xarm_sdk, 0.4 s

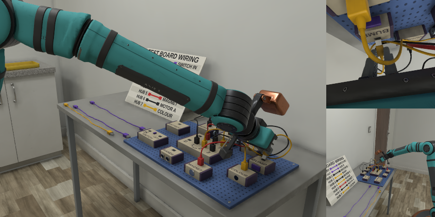R 523 -751 831, 65 -37 -67, 50 87 0, 14. Camera -285 -760 1199, 88 35 -31, 37 -93 0
arm.set_servo_cartesian([523.2, -751.0, 831.0, -179.9, 48.2, 150.3])
arm.set_gripper_position(108)

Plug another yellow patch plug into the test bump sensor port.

arm.set_servo_cartesian([516.8, -747.7, 825.9, -180.0, 48.2, 150.3])
arm.set_gripper_position(76)
